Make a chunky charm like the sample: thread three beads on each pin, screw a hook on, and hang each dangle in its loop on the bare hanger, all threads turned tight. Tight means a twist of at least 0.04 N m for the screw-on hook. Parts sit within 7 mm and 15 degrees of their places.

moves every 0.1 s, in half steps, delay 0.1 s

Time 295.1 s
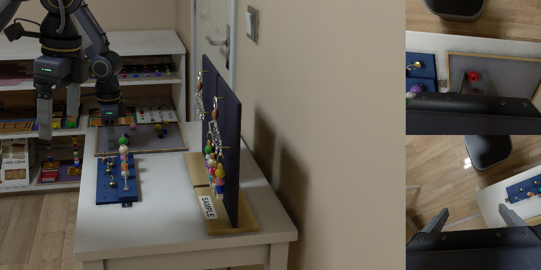C523 R441584464488599500514502599110e373504452 L439648588500600500483500599036e398523599

L498498500502502500482
hold
L500498500500500500500
hold
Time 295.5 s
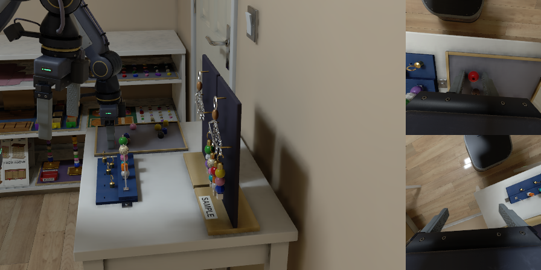C523 R441584464488599500514502599110e373504452 L439648588500600501484499599034e398523599

L498500500
hold
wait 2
L498488500
L498472500
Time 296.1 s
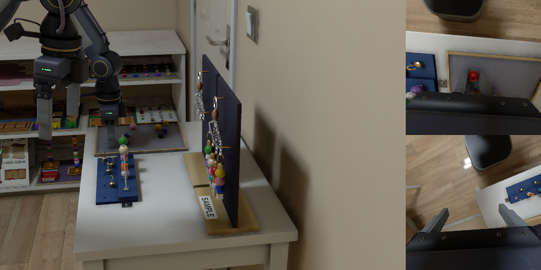C523 R441584464488599500514502599110e373504452 L440648588500600500484500599023e398523599

L500448492
L505430480
L513426457
L520434433
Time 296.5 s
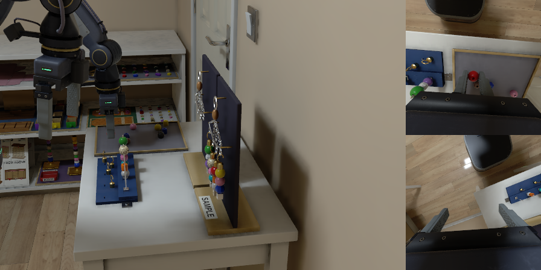C523 R441584465488599500514502599110e373504452 L440638586500600500484500599023e392518599

L525452413
L532468400
L532486396e531514452
L532494394
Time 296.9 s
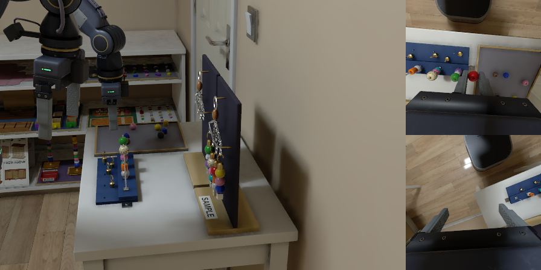C523 R441584464488599500514502599110e373504452 L446627569500600500484499599023e392516590

L530498394
L530498396
L528498403
L525498419
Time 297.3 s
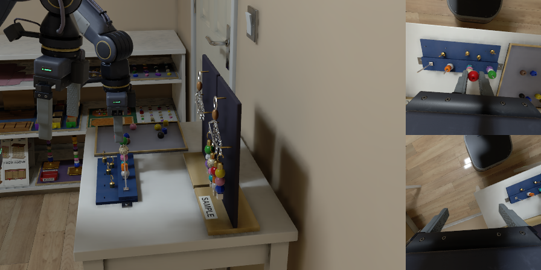C523 R441584464488599500514502599110e373504452 L453626546499600500484499599023e399521578

L518500441
L510500465
L503498484
hold
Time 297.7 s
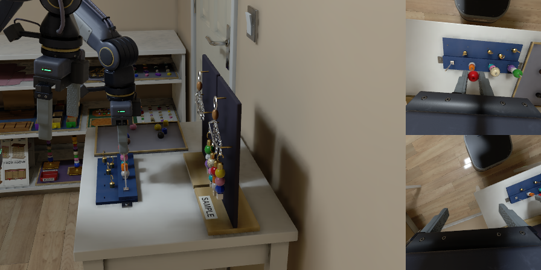C523 R441584464488599500514502599110e373504452 L457626532499600500484500599023e403525569

hold
hold
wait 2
L498498504
L498498506
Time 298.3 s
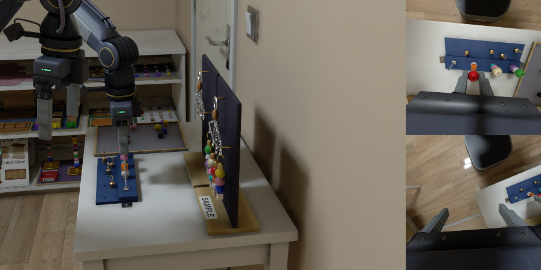C523 R441584464488599500514502599110e373504452 L457626532500600500484500599023e403525569

hold
hold
hold
L500506500
L500514500
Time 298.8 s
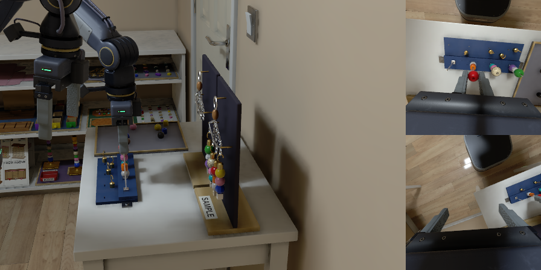C523 R441584464488599500514502599110e373504452 L457626532500600500484500599023e403525569

L498524500
L498530502
L498530502
L498524502
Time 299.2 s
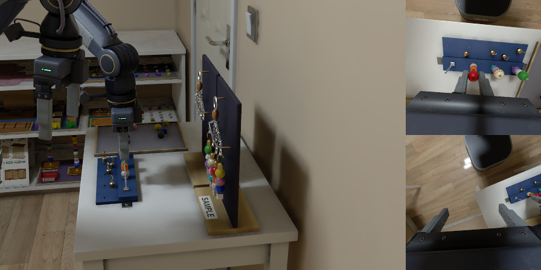C523 R441584464488599500514502599110e373504452 L458631532500600500484500599023e405527568

L498512500
L498504502
hold
hold
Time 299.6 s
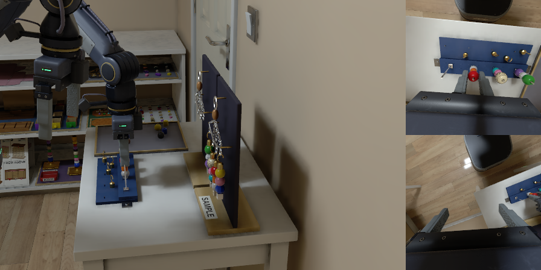C523 R441584464488599500514502599110e373504452 L458634532500600500484500599023e406529567

hold
L498498500500500498510
hold
hold
hold
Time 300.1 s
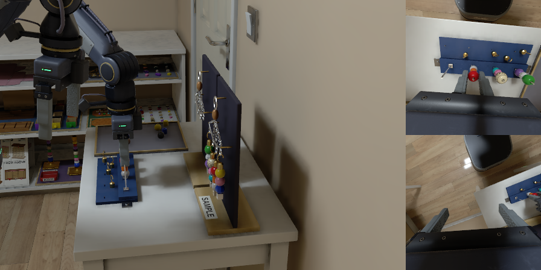C523 R441584464488599500514502599110e373504452 L458634532500600500484500599023e406528567

hold
hold
L498492502
L498482502
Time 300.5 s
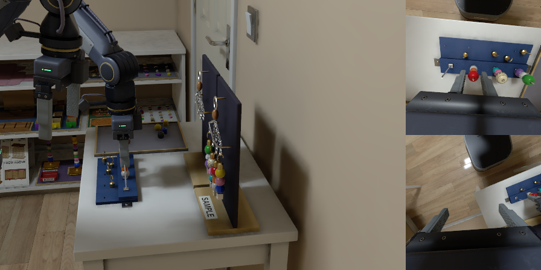C523 R441584464488599500514502599110e373504452 L458634532500600500484500599033e406528567

L498470502
L498460504
L495466518500504500500
L492480540500512500500
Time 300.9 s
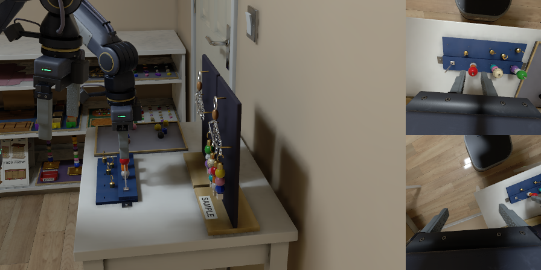C523 R441584464488599500514502599110e373504452 L457628533501600500484500599033e403526568

L490494566500520500500
L487498589500528500500
L484500601500534500500
L483498609500536502500
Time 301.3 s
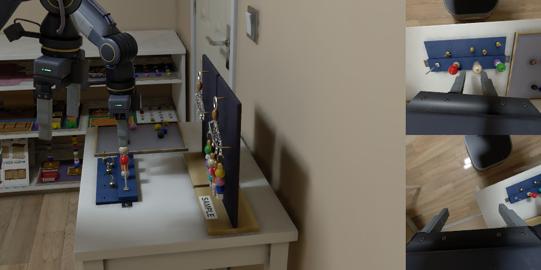C523 R441584464488599500514502599110e373504452 L455627548501600500501500600033e401522578

L483498609500534502500
L483500609500534500500
L483502609500536500500
L483506609500536500500
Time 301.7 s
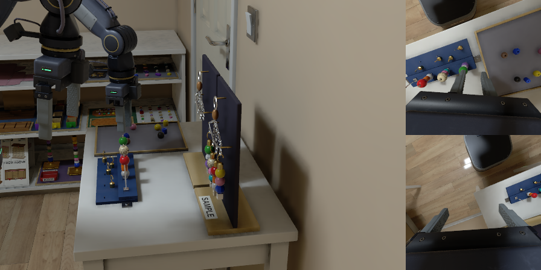C523 R441584464488599500514502599110e373504452 L452627571500600500527500596033e396520593

L483512609500536500500
L484520607500534500500
L484534593500530500500
L488546569500524500500
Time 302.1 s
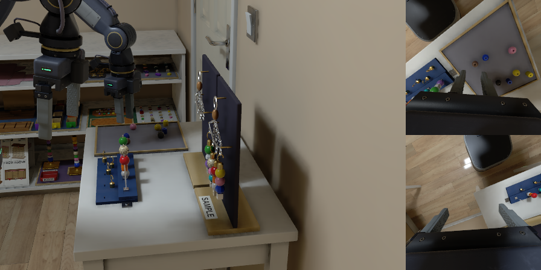C523 R441584465488599500514502599110e373504452 L449630594500600499550500587033e391521607

L491548542500514500500
L497536518500506500500
L498524506
hold
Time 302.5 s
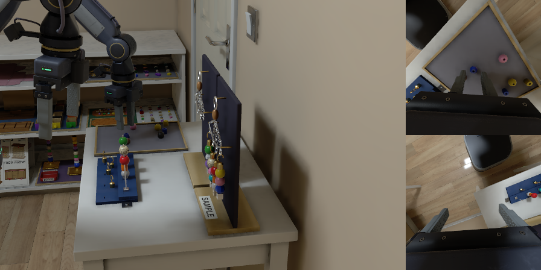C523 R441584465488599500514502599110e373504452 L448639602500600499558501581033e393525613

hold
hold
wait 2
L498498496
hold
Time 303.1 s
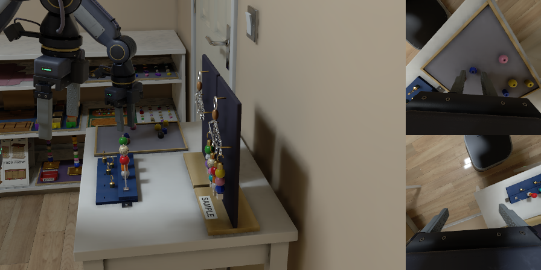C523 R441584465488599500514502599110e373504452 L448640602500600499558501581033e394526613

hold
hold
L498506500
L498514500
L498524502
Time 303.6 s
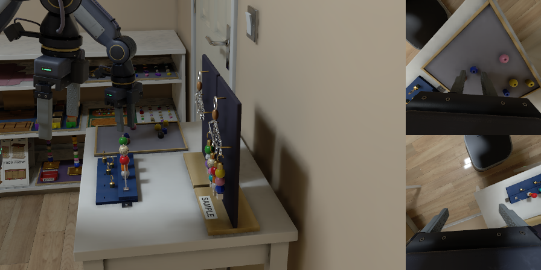C523 R441584465488599500514502599110e373504452 L448640601500600499558501581033e394526613

L500532502
L498528500502500498500
L498518500
L498508500
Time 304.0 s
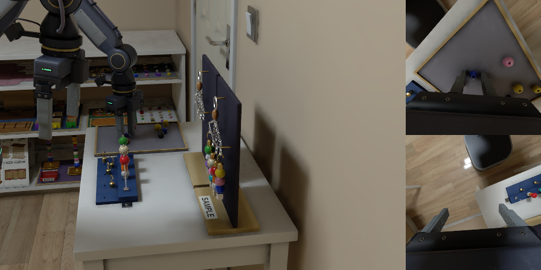C523 R441584465488599500514502599110e373504452 L448646601500600500558500581033e397529612

hold
hold
L498498500500500500481
hold
hold
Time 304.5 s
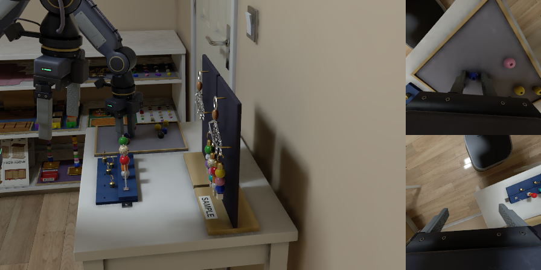C523 R441584465488599500514502599110e373504452 L448648601500600500558500581033e398530612

hold
hold
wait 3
L498486500
L498470498
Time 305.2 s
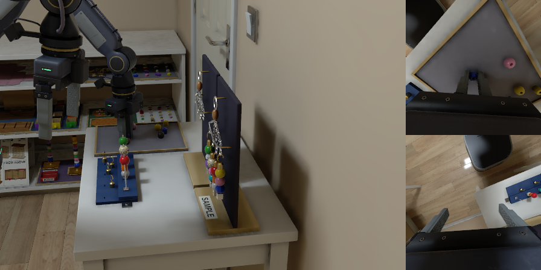C523 R441584465488599500514502599110e373504452 L448648601500600500558500581018e398530612

L501448488500496500500e478478501
L501432476500492500500
L505430448500486500500
L509438420500480500500
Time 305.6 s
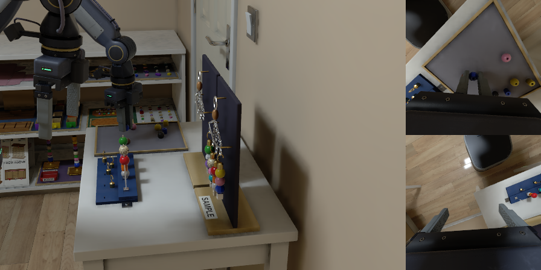C523 R441584465488599500514502599110e373504452 L448638599500600500556500583018e393525612

L514454401500474500500
L514470397500472500500
L513480391498470500500
L513486389498470500500
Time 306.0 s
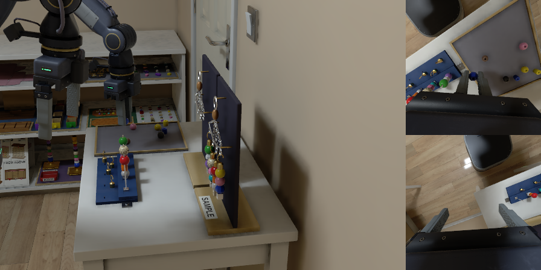C523 R441584464488599500514502599110e373504452 L451628580500600501540499591018e394520601

L515492389500470500500
L515498391500470500500
L513500391500470500500
L513500389498470500500
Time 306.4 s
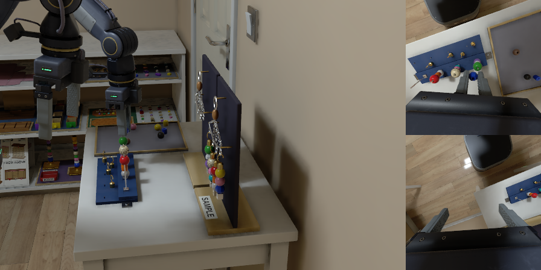C523 R441584464488599500514502599110e373504452 L455626556500600500519500598018e399521586

L515498389498470498500
L515498391500470498500
L512498401500474500500
L509500414500478500500
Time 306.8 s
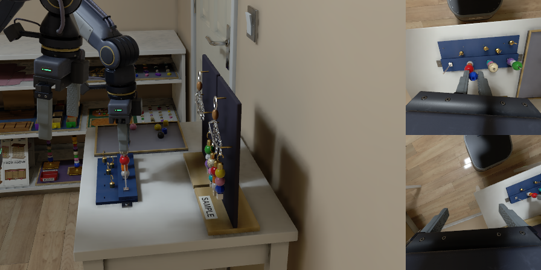C523 R441584464488599500514502599110e373504452 L458626532500600500497500600018e403525569

L506498438498482500500
L504498464498490498500
L501498484498496498500
hold
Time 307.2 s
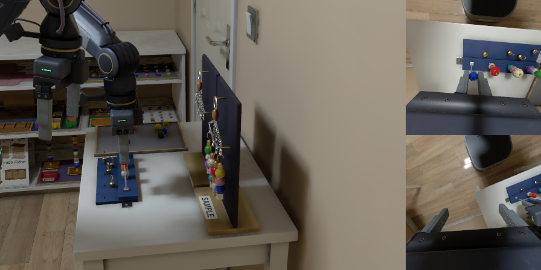C523 R441584464488599500514502599110e373504452 L460626518500600500484500599018e405530559

L498498502500500500500
hold
L498500502
L498506502
L498514502
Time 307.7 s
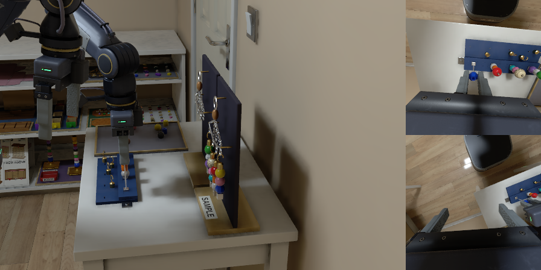C523 R441584464488599500514502599110e373504452 L460626517500600500483500599018e405530559

L498528504
L498540502
L498552502
L496560502
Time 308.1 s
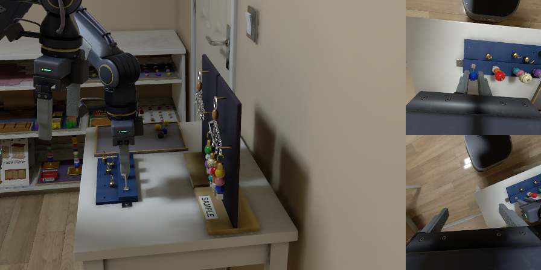C523 R441584464488599500514502599110e373504452 L460633517500600500483500599018e407532558

L498548502
L498532502
L498514502
hold
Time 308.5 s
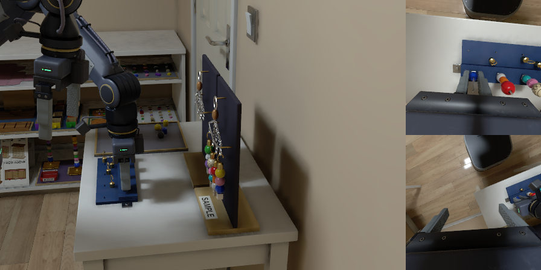C523 R441584464488599500514502599110e373504452 L460643517500600500483500599018e410537556

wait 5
L500498502
hold
L498498502
hold
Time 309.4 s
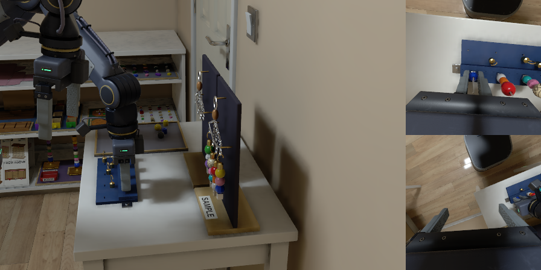C523 R441584464488599500514502599110e373504452 L460643517500600500483500599018e410538556

L498498502500500500510
hold
hold
hold
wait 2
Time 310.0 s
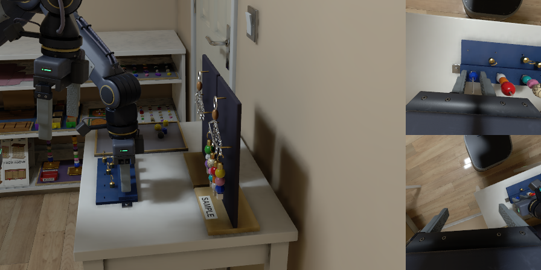C523 R441584464488599500514502599110e373504452 L460643517500600500483500599028e410538556

L498496502
L498486502
L498472500
L498452500
L498434502
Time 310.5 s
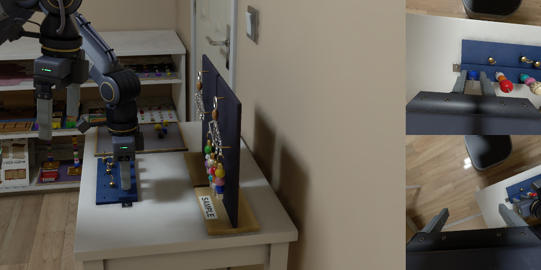C523 R441584464488599500514502599110e373504452 L460640517500600500483500599028e409536556

L498436504
L498448508
L495470524
L493486546500500500505
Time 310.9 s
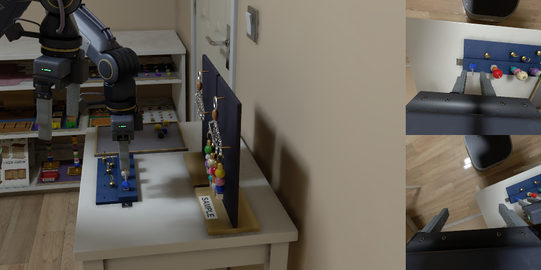C523 R441584464488599500514502599110e373504452 L460628518500600500483500599028e405530559

L494496574
L490500594e494480564
L488498603
L488498607
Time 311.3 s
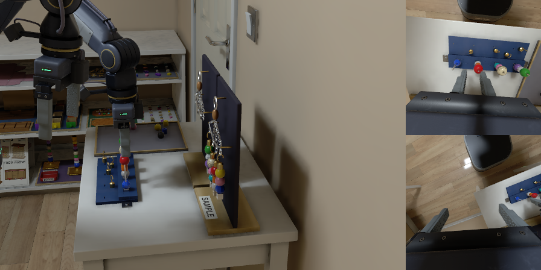C523 R441584464488599500514502599110e373504452 L459626532500600500483500599033e403525569

L489498612
L489500610
L490498608
L487498609
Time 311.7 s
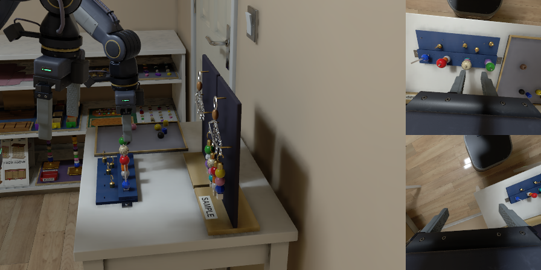C523 R441584464488599500514502599110e373504452 L457626555500600500483500599033e400521583

L488500607
L488502607
L489502610
L490504608
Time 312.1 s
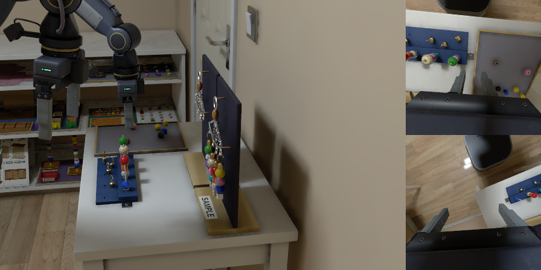C523 R441584464488599500514502599110e373504452 L454627578500600500483500599033e395519595

L490508608
L490512608
L490516606
L490524602
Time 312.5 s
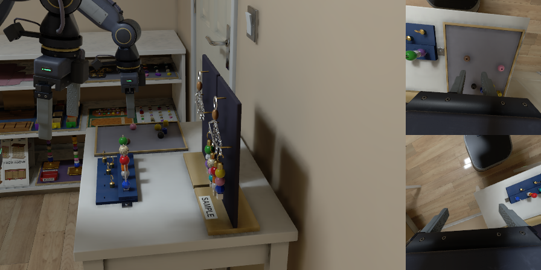C523 R441584465488599500514502599110e373504452 L453629601500600500483500599033e392520606

L491536584
L492544562
L496540534
L497528512
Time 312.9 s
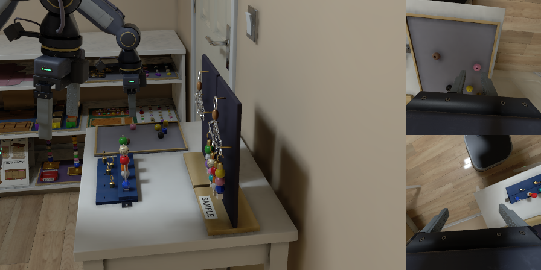C523 R441584465488599500514502599110e373504452 L451636619500600500483500599033e392525614

L498514500
hold
hold
L498498500
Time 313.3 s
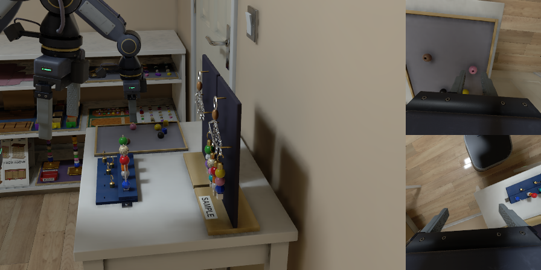C523 R441584465488599500514502599110e373504452 L451640621500600500483500599033e394527615

L498500500
L498506500
L498512500
L498524500
L498532500
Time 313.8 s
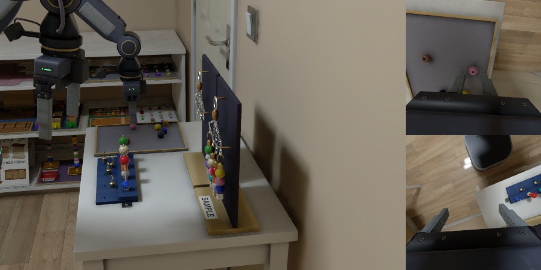C523 R441584465488599500514502599110e373504452 L451641621500600500483500599033e395528615

L498528498
L498516500500500500500
L498508500
hold
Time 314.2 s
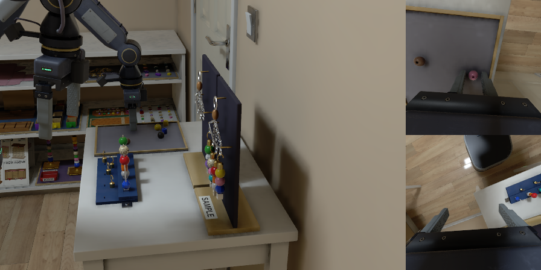C523 R441584465488599500514502599110e373504452 L451647621500600500483500599033e397531615

hold
L498496500500500500482
hold
hold
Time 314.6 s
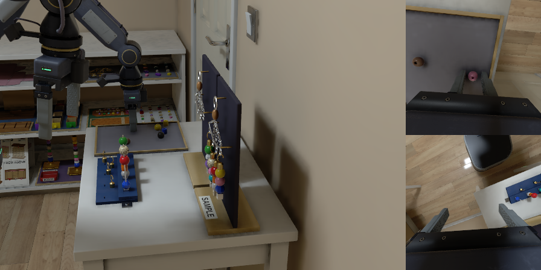C523 R441584465488599500514502599110e373504452 L451647621500600500483500599033e398531615

hold
hold
hold
hold
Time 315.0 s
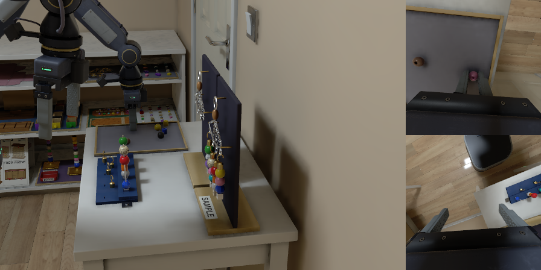C523 R441584465488599500514502599110e373504452 L451647621500600500483500599020e398531615

hold
L498488500
L498474498
L499452488
L501438476
L503434450
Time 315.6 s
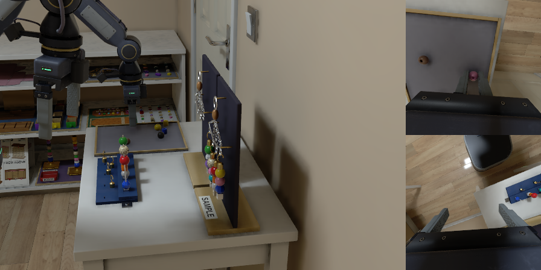C523 R441584465488599500514502599110e373504452 L451642620500600500483500599020e395528614

L505440424
L508452406
L508466398
L506478396
